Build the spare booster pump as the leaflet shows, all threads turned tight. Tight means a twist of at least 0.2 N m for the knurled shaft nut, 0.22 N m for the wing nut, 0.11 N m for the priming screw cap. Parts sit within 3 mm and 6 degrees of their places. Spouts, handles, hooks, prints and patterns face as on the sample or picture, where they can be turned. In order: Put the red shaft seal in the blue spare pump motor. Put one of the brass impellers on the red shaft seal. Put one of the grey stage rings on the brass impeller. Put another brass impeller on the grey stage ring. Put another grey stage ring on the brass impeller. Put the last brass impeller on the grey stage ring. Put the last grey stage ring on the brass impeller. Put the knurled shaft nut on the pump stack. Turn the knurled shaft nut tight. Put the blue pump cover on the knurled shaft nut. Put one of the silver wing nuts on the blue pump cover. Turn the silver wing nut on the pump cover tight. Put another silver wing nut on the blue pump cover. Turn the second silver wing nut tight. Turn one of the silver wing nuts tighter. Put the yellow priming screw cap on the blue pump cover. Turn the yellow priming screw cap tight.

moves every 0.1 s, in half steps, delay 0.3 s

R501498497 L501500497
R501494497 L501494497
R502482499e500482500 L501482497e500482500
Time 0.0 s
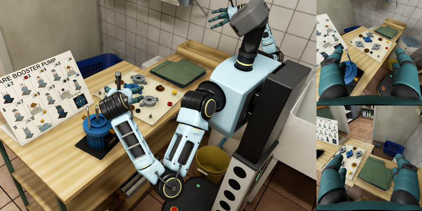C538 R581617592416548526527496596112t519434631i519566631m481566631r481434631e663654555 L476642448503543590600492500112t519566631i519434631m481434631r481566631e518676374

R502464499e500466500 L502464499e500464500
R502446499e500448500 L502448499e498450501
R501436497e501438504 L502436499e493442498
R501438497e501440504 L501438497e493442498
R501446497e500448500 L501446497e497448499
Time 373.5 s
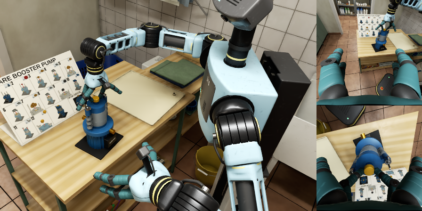C538 R449658454500600500415500447112t519408615i519592615m481518630r481481631e498611512 L488621346444543571576492565112t519566631i519434631m481434631r481566631e568655318

R480500503500634500500
R481498506499634502500
R483498511501634503500
R484498516501634503500
R487498519499634502500
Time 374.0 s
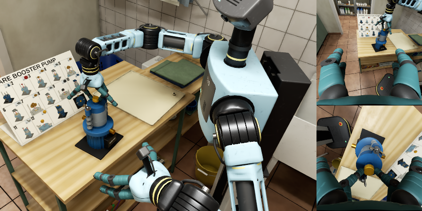C538 R445658454500600500406500534112t519408615i519592615m481518630r481481631e497611509 L488621345444543571576492565112t519566631i519434631m481434631r481566631e568655318

R491498520499634502500
R496498522499634502500
R500498523499634502500
R505498523499634502500
R507498522500636500500
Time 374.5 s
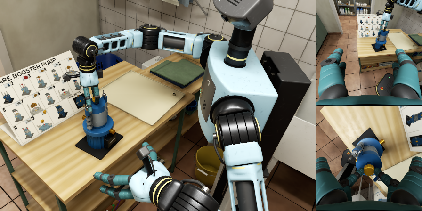C538 R442658457500600500481500598112t519408615i519592615m481518630r481481631e497612509 L488621346444543571576492565112t519566631i519434631m481434631r481566631e568655318

R512498521500636500500
R515500518500634500500
R518500515500634500500
R521500512500634500500
R523498508500636500500
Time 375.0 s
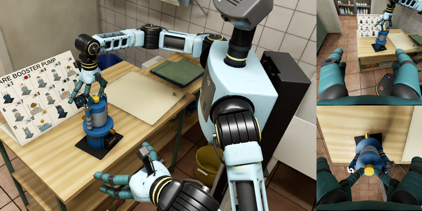C538 R443658461499600500575500566112t519408615i519592615m481518630r481482631e499613513 L488621346444543571576492565112t519566631i519434631m481434631r481566631e568655318

R523500502500636500500
R522500497500636500500
R521500495500634500500
R519500490498634499500
R515500486498634499500
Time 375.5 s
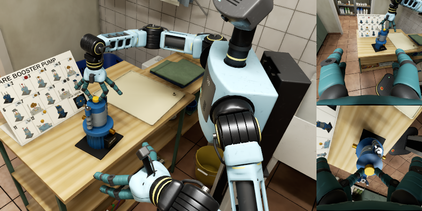C538 R448658462499600501595501468112t519408615i519592615m481518630r481482631e501615517 L488621345444543571576492565112t519566631i519434631m481434631r481566631e568655318

R512500483500634500500
R509500482500634500500
R505500480500636500500
R500500481499628502500
R500498487499590502500
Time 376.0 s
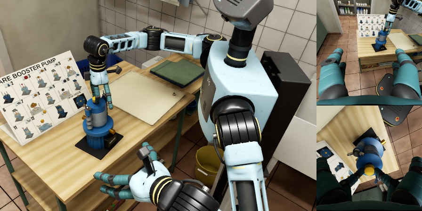C538 R451658459500600501522501402112t519408615i519592615m481518630r481482631e500617515 L488621345444543571576492565112t519566631i519434631m481434631r481566631e568655318

hold
hold
hold
hold
Rm500505500r500494500
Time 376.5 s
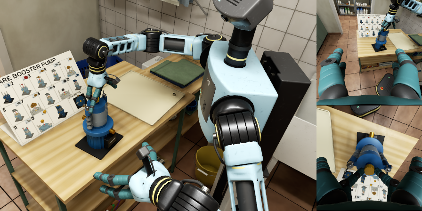C538 R451658456499600501462501407112t519408615i519592615m481518630r481482631e499618513 L488621346444543571576492565112t519566631i519434631m481434631r481566631e568655318

Rm500510500r500490500
Rm500509499r500491499
Rm500507500r500494500
Rm500500501r500500501
Rm500498501r500503501
Rm500497501
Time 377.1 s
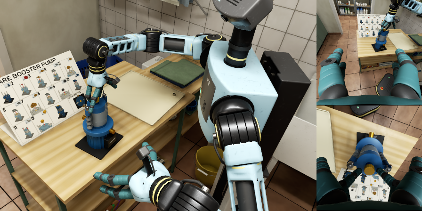C538 R451658456499600501463501407112t519408615i519592615m481527630r481473630e499618513 L488621345444543571576492565112t519566631i519434631m481434631r481566631e568655318

hold
R501500503
Rm500499500
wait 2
R505498510500456500500
R505498517501410498500
R503496522501378498500
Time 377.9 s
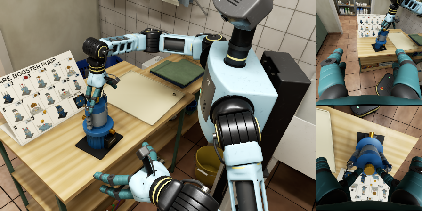C538 R450658456499600501463501407112t519408615i519592615m481524631r481476631e499618513 L488621345444543571576492565112t519566631i519434631m481434631r481566631e568655318

R500496523500368500500
R496496522500366500500
R493498521500366500500
R488498517501368498500
R485498514501368498500
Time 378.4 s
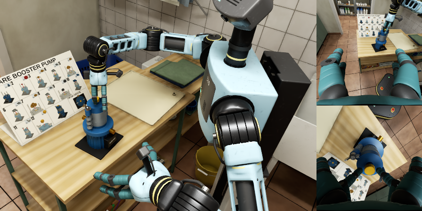C538 R450658460499600501544501410112t519408615i519592615m481524631r481476631e501617516 L488621346444543571576492565112t519566631i519434631m481434631r481566631e568655318

R482498509500368500500
R481498506500366500500
R482500502500366500500
R484500498500366500500
R484498492499366502500
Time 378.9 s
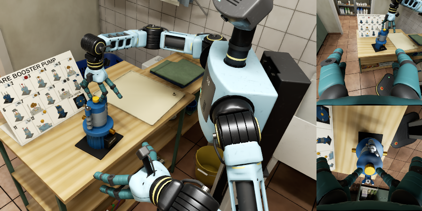C538 R447658462500600500598500481112t519408615i519592615m481524631r481476631e500615516 L488621346444543571576492565112t519566631i519434631m481434631r481566631e568655318

R485498488499366502500
R488498487499368502500
R491500484500368500500
R495500483500368500500
R500500481500366500500
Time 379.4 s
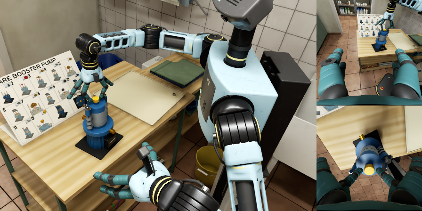C538 R443657461500600500567500574112t519408615i519592615m481524631r481476631e498613512 L488621346444543571576492565112t519566631i519434631m481434631r481566631e568655318

R505500480500366500500
R509500482500366500500
R512500483500368500500
R514500486500374500500
R512500491500412500500
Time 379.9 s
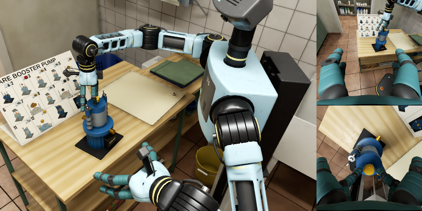C538 R442658457500600501471499596112t519408615i519592615m481524631r481476631e497612509 L488621345444543571576492565112t519566631i519434631m481434631r481566631e568655318

hold
R504500501
R501500503498498499500
hold
hold
